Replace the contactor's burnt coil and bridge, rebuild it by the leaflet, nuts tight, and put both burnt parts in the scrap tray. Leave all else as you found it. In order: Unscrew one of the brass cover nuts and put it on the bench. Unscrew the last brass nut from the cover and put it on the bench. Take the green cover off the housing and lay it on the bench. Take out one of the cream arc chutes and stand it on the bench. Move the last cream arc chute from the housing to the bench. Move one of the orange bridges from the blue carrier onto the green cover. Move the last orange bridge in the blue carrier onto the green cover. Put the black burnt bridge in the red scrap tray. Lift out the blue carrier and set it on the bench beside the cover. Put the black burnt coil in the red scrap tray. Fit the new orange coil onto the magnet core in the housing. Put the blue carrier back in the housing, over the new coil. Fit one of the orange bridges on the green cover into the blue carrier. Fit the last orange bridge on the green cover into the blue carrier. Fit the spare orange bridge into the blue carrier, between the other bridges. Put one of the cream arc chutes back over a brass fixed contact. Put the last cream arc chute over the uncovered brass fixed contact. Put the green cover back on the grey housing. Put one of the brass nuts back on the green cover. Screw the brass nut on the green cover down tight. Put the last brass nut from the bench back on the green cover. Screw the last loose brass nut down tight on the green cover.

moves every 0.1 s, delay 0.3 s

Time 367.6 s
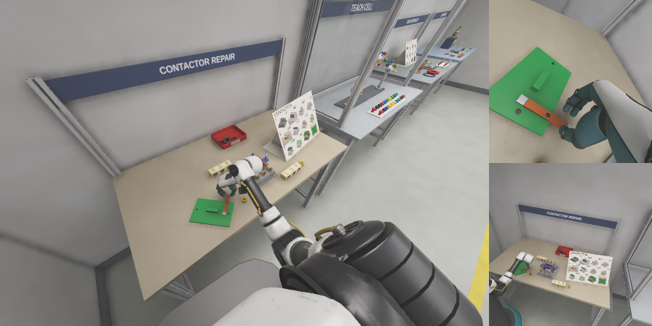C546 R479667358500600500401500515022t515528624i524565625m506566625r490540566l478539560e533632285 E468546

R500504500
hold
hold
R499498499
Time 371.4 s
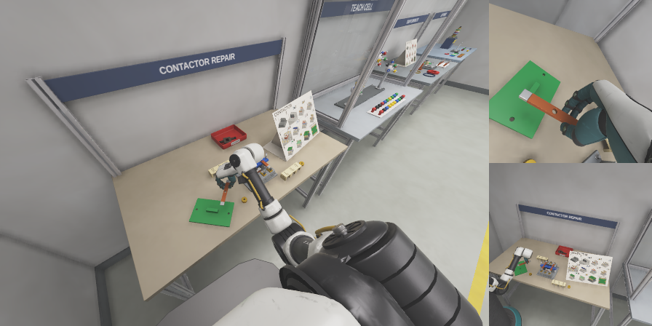C546 R479648358500600500401500516010t515534624i524559626m506559625r490543556l478542550e534630290 E468546

R506494505500518500500
R506495505500519501500
R508496506500520501500
R510497508500520501500
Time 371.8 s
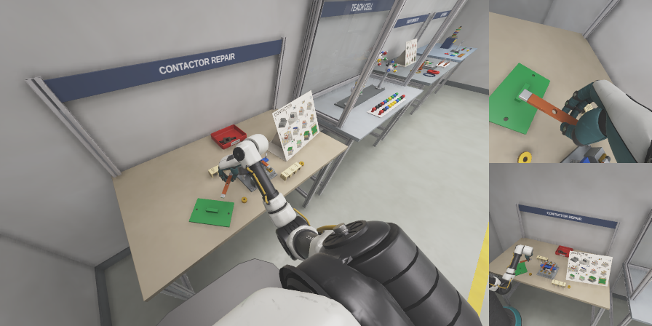C546 R483641361500600500404500529010t515534624i524559626m506559625r490543556l478542550e537628293 E468546

R510498509500520501500
R511499509500520501500
R511498509500520500500
R511497509500520500500
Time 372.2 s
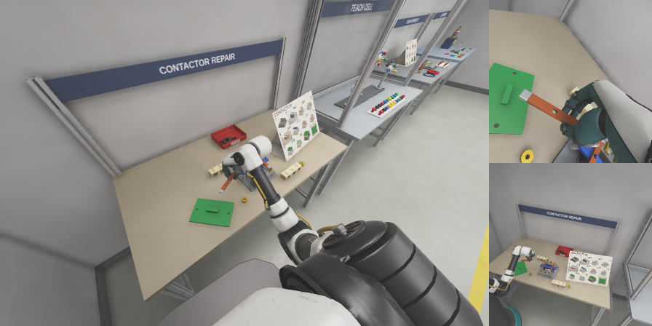C546 R486640364498600500415499553010t515534624i524559626m506559625r490543556l478542550e538629291 E468546

R510498509500520500500
R511499509500520501500
R511499510500520501500i497487495
R512498510500520501500
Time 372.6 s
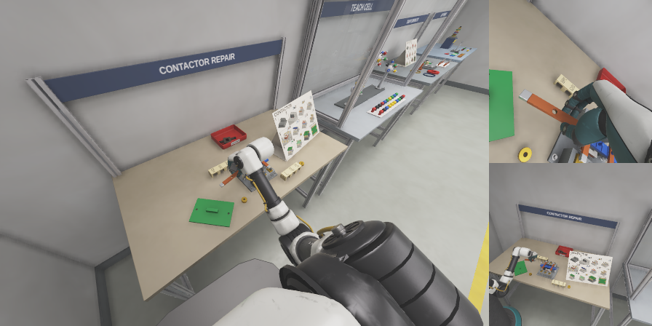C546 R490640368497600500434498575010t515534624i524559626m506559625r490543556l478542550e538630289 E468546

R511498510500520500500
R511498509500520500500
R511498509500520500500
R511497509500520501500
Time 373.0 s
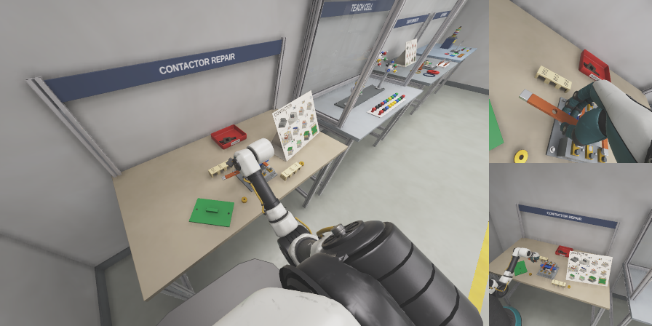C546 R495640373496600501457498590010t515534624i524559626m506559625r490543556l478542550e537631288 E468546

R511498510500520501500
R511498510500520501500
R511498509500520500500
R511498509500520500500
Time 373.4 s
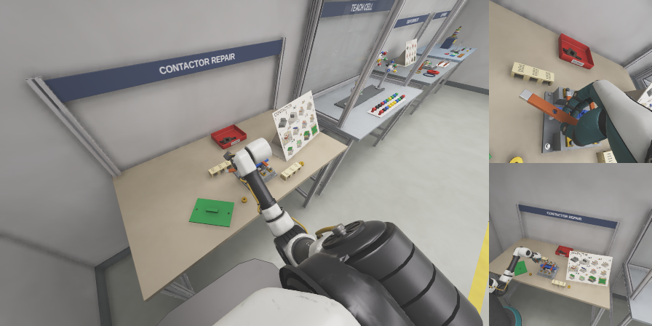C546 R500640377495600501483498599010t515534624i524559626m506559625r490543556l478542550e534631288 E468546

R510498509500520500500
R511498509500520501500
R511497509500520501500
R512497510500520501500
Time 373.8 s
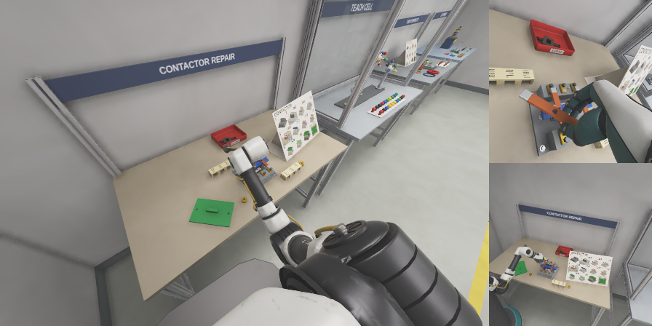C546 R505640381495600503511498599010t515534624i524559626m506559625r490543556l478542550e531630290 E468546

R511498509500520500500m500492497
R510498508500520500500
R508499507500520501500
R507499506500520501500
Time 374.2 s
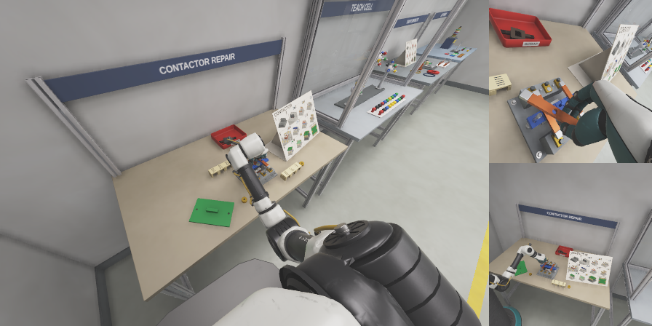C546 R509640385494600504538499592010t515534624i524559626m506559625r490543556l478542550e529628293 E468546

R506499504500519501500
R506500504500520500500
R506501504500519500500
R508509506500513500500
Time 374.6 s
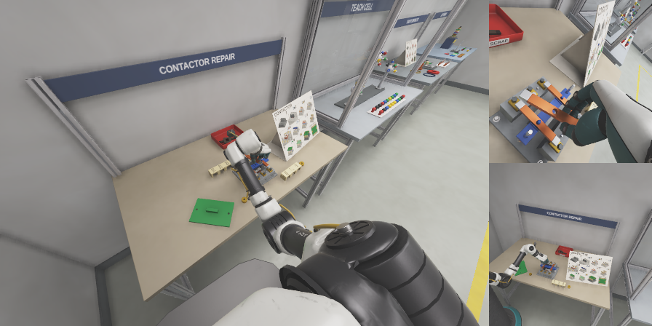C546 R513640389494600505563500578010t515534624i524559626m506560625r490543556l478542550e525625298 E468546

R510516508
R509523506
R505524502
R501516499
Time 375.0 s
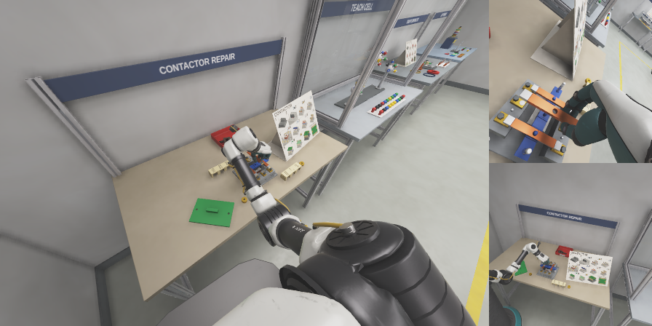C546 R516642391495600506580500561010t515534624i524559626m506560625r490543556l478542550e522623301 E468546

hold
hold
hold
hold
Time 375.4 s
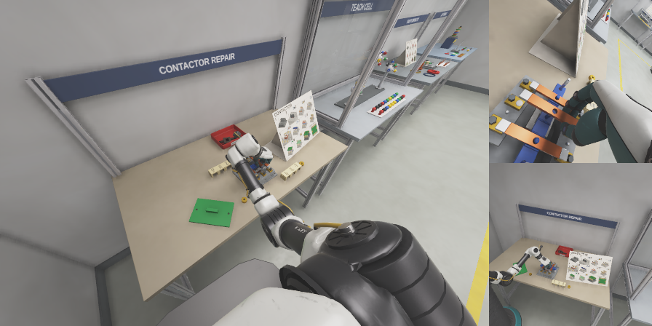C546 R519652393495600506580500560010t515534624i524559626m506560625r490543556l478542550e524624300 E468546

R499500499500499501500
R499502499
R499504499501499501500
R499504498
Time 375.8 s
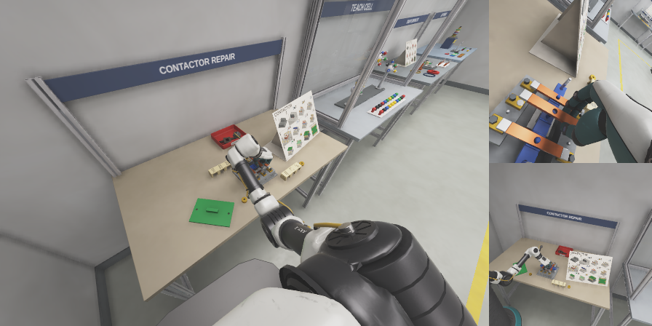C546 R519652393495600506580500560010t515534624i524559626m506560625r490543556l478542550e525624300 E468546

R499505498
R500506498
R500508499
R500508499
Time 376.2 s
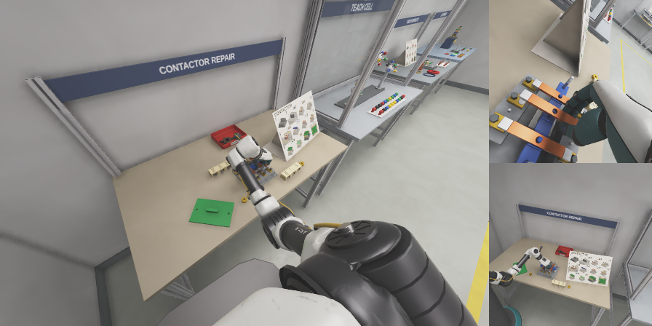C546 R518654393494600507579501561010t515534624i524559626m506560625r490543556l478542550e525624300 E468546

R499505499
hold
hold
R500497498
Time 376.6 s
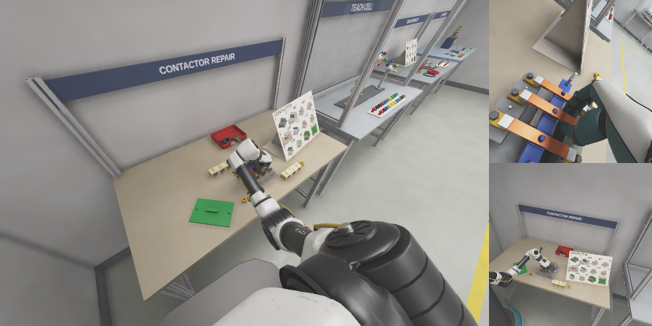C546 R518657393494600506579501561010t515534624i524559626m506560625r490543556l478542550e525625299 E468546

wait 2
R500498499500500500500t501511497i499493498m500496499
Rt500501500i500499500m500499500
Rt500498500i500502500m500502500
Rt500497500i500504500m500504500
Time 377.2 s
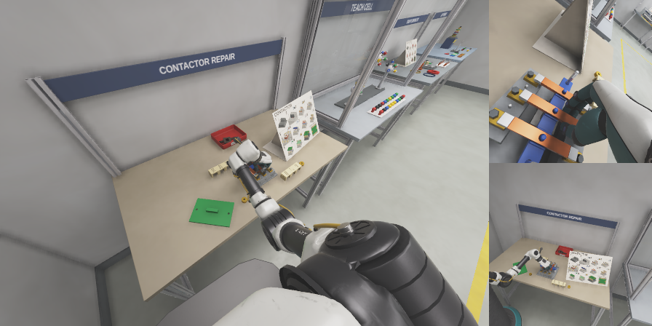C546 R518658393494600507579501561011t515534624i524559626m506560625r490543556l478542550e525625298 E468546

Rt500497500i500504500m500504500
Rt500498500i500503500m500503500
hold
Rm500502500
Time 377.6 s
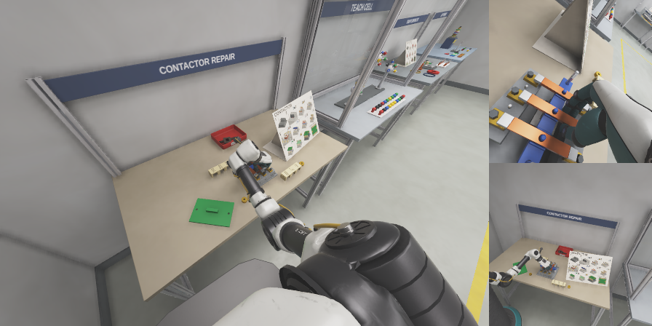C546 R518658393494600506579501561017t515531624i524562626m506562625r490543556l478542550e525625299 E468546

hold
Rm500503500
R500495499
R500488499
R500481499
R499476499i500501500m500500501r500499502l500499501
R499479498m500499501r500498506l501498505
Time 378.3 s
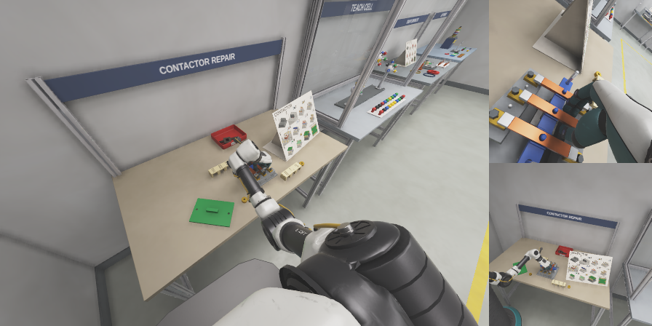C546 R518658393494600506579501561020t515529624i524565626m506564624r490543556l478542550e525625299 E468546

Rm500499500r500499505l500498504
Rr500499503l500500504
R500498499i500499500r500500502l500499504
Rr500500502l501499504
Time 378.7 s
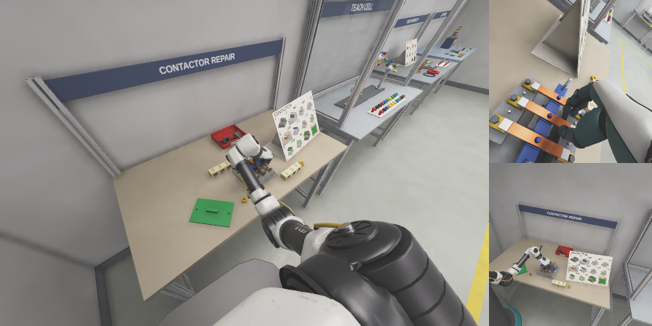C546 R518650393494600507579501561021t515529624i524565626m506566626r490542558l478541552e525624300 E468546

Rr500500502
Rr500500502l501500502
R499492499t500488500i500512500m500511500r500500502
R498480499t500485500i500515500m500514500r500500502
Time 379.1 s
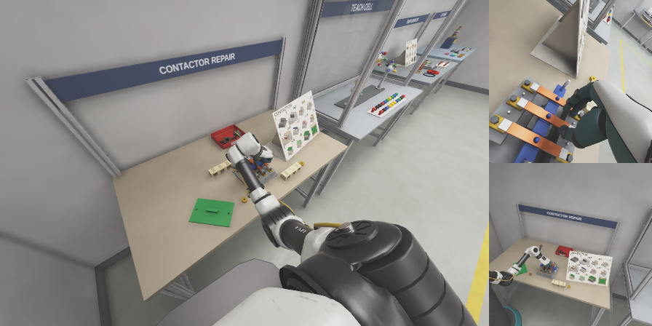C546 R518650393494600506579501561021t515529624i524565626m506565625r490541562l478539558e525624301 E468546

R495473500500499500500
R491476500500498500500r500499501
R488484501500493499500
R486491501500487499500
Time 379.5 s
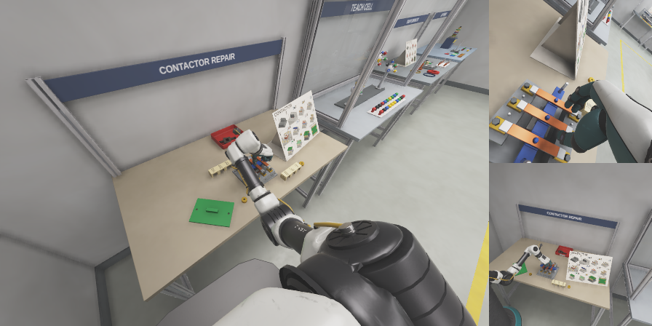C546 R518645393494600507579501561044t515518625i524577626m506576625r490541565l479539560e525623301 E468546

R484495502500482499500
R481497503500481499500
R478498503500480499500
R477499503500480499500
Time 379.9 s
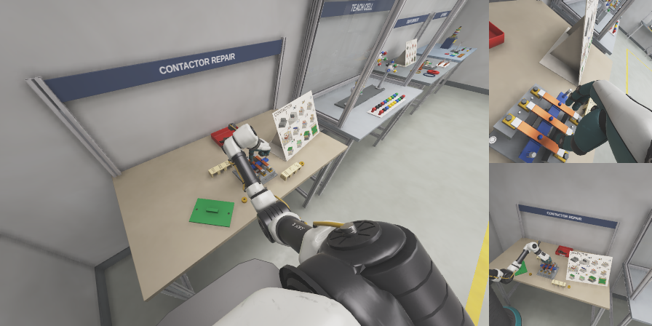C546 R513640394494600505571500570050t515514624i524579626m506579625r490540566l479539560e522621303 E468546

R476499504501480499500
R476498504501481499500
R476498504500481499500
R477497503500481499500
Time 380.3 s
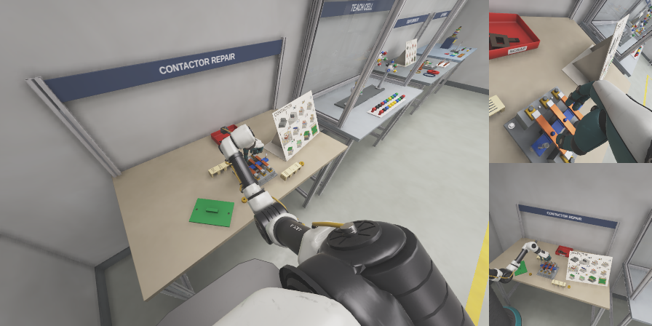C546 R505640396495600503549500587050t515514624i524579626m506579625r490540566l479539560e520622302 E468546

R476498504500480499500
R476498503501480499500
R477498504501480499500
R477498503500481499500
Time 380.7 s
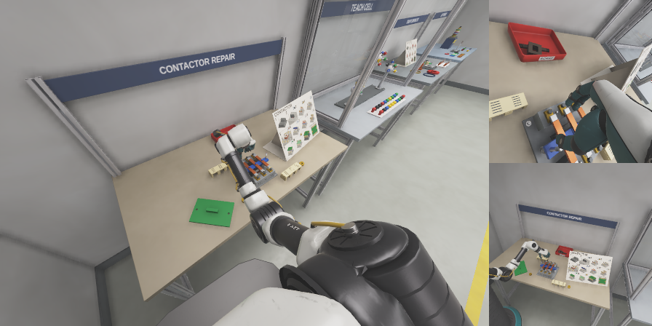C546 R495640398496600502524499597050t515514624i524579626m506579625r490540566l479539560e517621302 E468546

R477498504500481499500
R476498503500481499500
R476498504501480499500
R476498503500480500500
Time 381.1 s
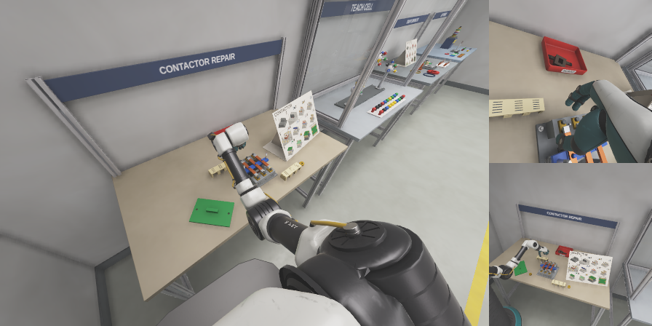C546 R486640400497600501497499600050t515514624i524579626m506579625r490540566l479539560e514619304 E468546

R478498503500480500500
R480498503500481499500
R483500503501481499500
R485501502501481499500
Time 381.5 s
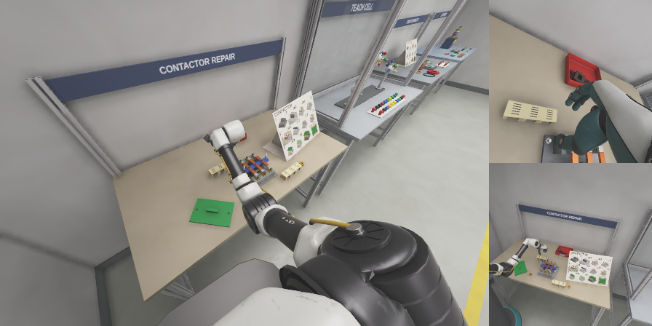C546 R476640402498600500469500595050t515514624i524579626m506579625r490540566l479539560e511615307 E468546

R486506501500484499500
R485511501500490500500
R486521501500495500500
R491531501
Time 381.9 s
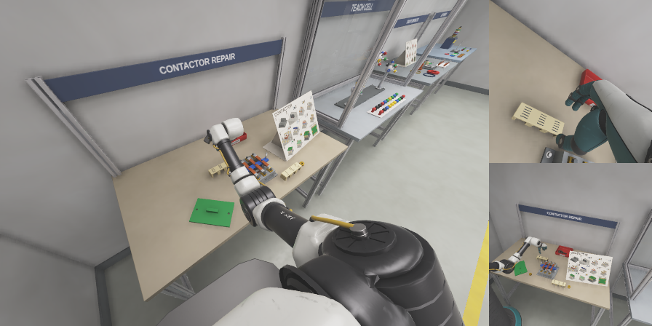C546 R470641404500600500445500584050t515514624i524579626m506579625r490540566l479539560e509611311 E468546

R495534499
R499532498
R500520498
R500509499
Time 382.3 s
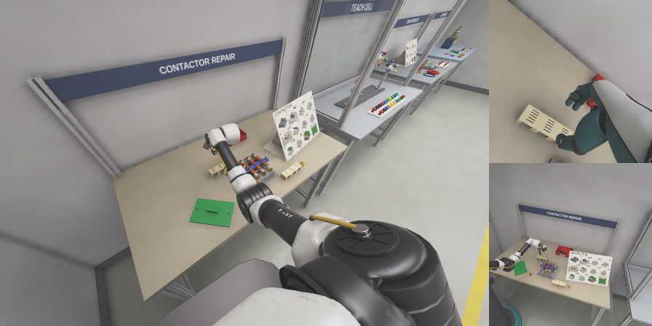C546 R465651405500600500440500580050t515514624i524579626m506579625r490540566l479539560e507609312 E468546

hold
hold
hold
R500506498
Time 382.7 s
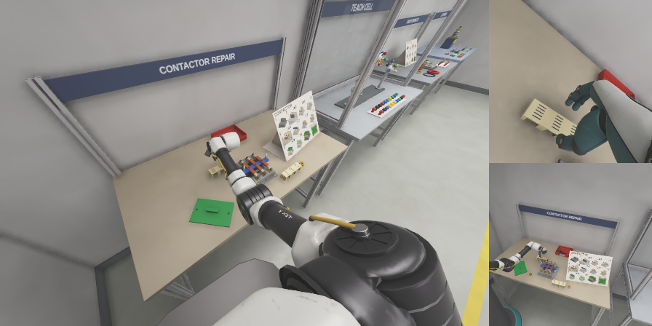C546 R465659405500600500440500580050t515514624i524579626m506579625r490540566l479539560e507610311 E468546

R500515499500501500500
R500520499
R499517499
R499514498
R500510498
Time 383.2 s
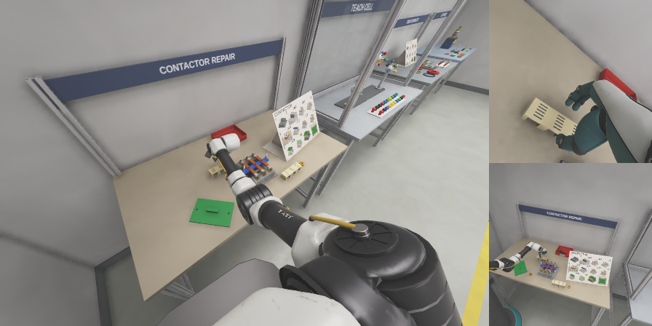C546 R465662405500600500440500580050t515514624i524579626m506579625r490540566l479539560e506609311 E468546

hold
R500500499
hold
hold
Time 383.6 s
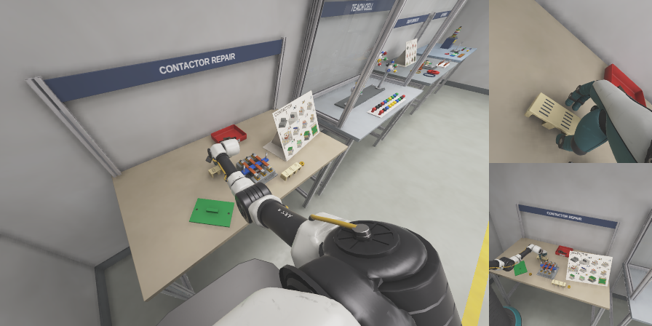C546 R465669405500600500440500580050t515514624i524579626m506579625r490540566l479539560e506608312 E468546

hold
Rt500507500i500494500m500495500
hold
Rt500506500i500494500m500495500
Rt500504500i500494499m500495500
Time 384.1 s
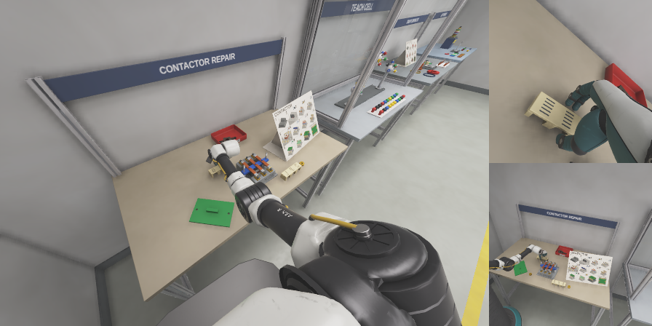C546 R465669405500600500440500580050t515514624i524579626m506579625r490540566l479539560e506608312 E468546

Rt500501500i500498500m500499500
Rt501517496i499491498m500493498r500500499l500500499
Rt504538485i497480494m499483493r500500497l500500497
Rt507551473i496472490m499476489
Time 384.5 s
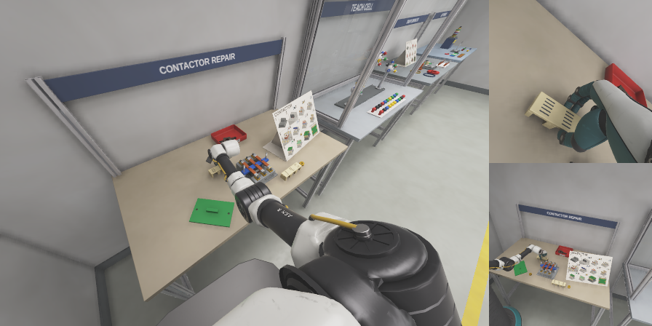C546 R465669405500600500440500580036t515521625i524572626m506572625r490540566l479539560e506608312 E468546

Rt506545478i497474491m499478491r500500497l501500497
Rt505542481r500500497l501501497
Rt504537485i499478493m500481493
Rt503530489i499482495m500485495r500500497l500500498
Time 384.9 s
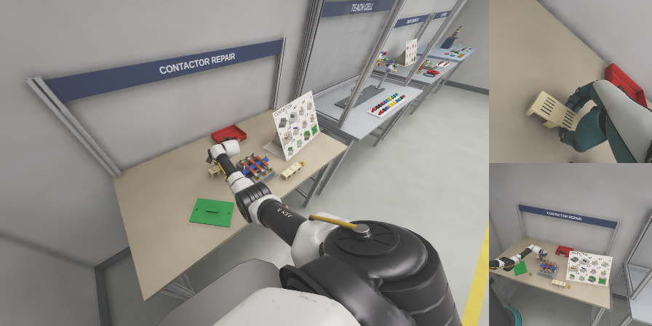C546 R465669405500600500440500580031t515525624i522571625m506571624r490540563l479539557e506608312 E468546

R500495498t502522494i499486497m500489497l500500498
R500491498t501514497i499490498m500493498r500501497l500500498
R500487499t501510498i499492499m500495499l500501498
R500485499t501508498i499494499m500497499
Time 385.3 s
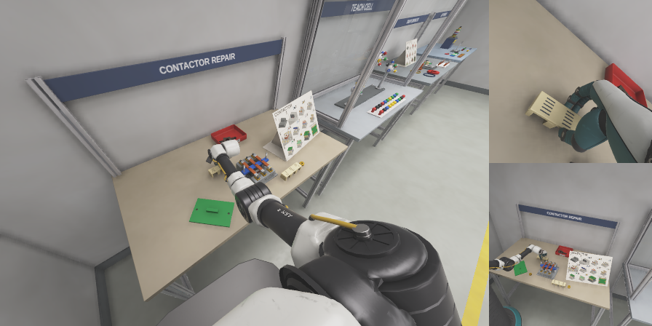C546 R465669405500600500440500580032t515524624i524571625m506571625r490540560l479540554e506608312 E468546

R500484498t501507499i500496499m500498500r499501499l500501499
R500482498t501508499i499495499m500497499r499502499
R500485499t501513497i499493498m500495498l500501500
R500490499t502520495i499489497m500491497
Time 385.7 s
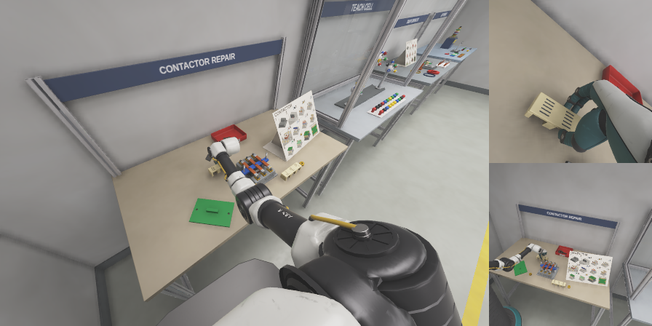C546 R465665405500600500440500580034t515522624i524571626m506571625r490541557l479540552e506609311 E468546

Rt502521494
Rt502524493i499487497m500490497
Rt502524493l500500499
R499496499
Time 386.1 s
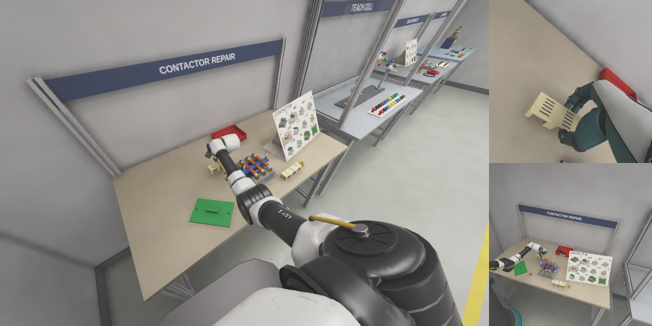C546 R465661405500600500440500580033t515522624i524570625m506571625r490543557l478542552e506609311 E468546

R499485498t503522494
R499472498t503520495i498488497
R500459498t503519495i498489497m499491497
R502454498t502517496i498490498m499492498r500500499
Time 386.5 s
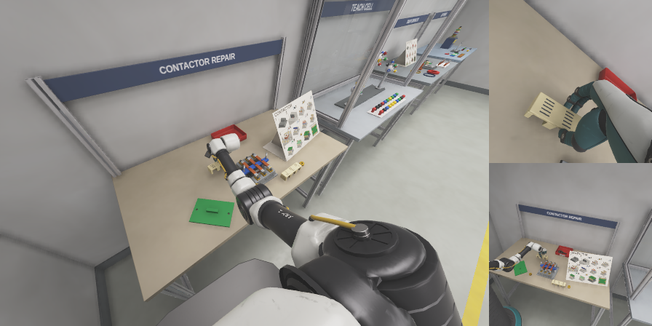C546 R465661405500600500440500580032t514523624i524570625m507571625r490543556l478542551e506609311 E468546

R511452496t502516496i499491498m499493498
R522458491
R538472486
R549486483m500493498
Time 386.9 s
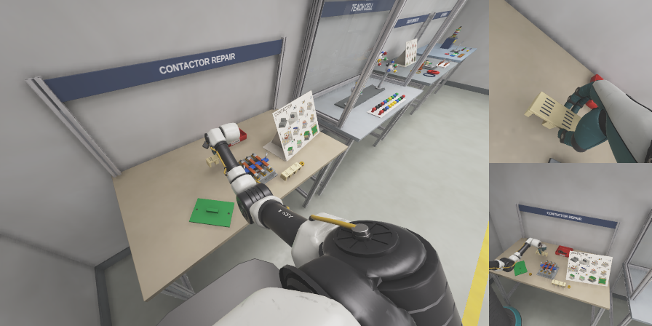C546 R466645405500600500440500580033t515523624i524570626m506571625r490543556l478542551e507609312 E468546

R557496481
R557499481500501500500
R557499481t501517496i499490498
R556499480
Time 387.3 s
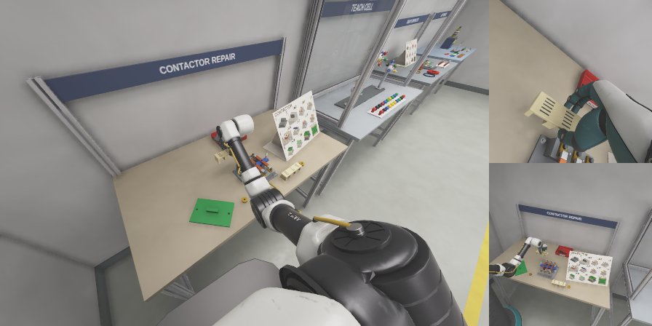C546 R481636400500600501441500580033t515523624i524571626m506571625r490543556l478542551e517614310 E469546

R556498481500500499500
R555501481
R548509483
R539519485t501515497
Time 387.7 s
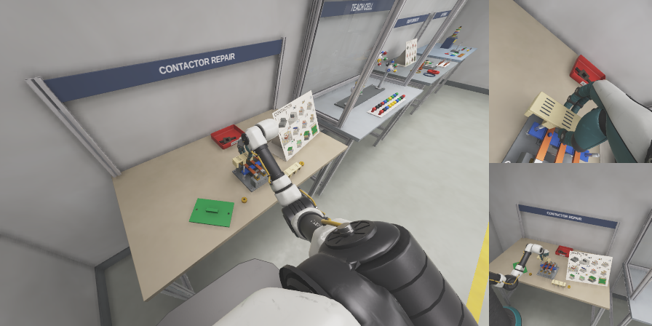C546 R503636392500600501441499581033t515523624i524570626m506571625r490543556l478542551e541620306 E468546

R523525490
R510525495
R501517499t501515497i499492498m500494498
Rt501514497m500495498
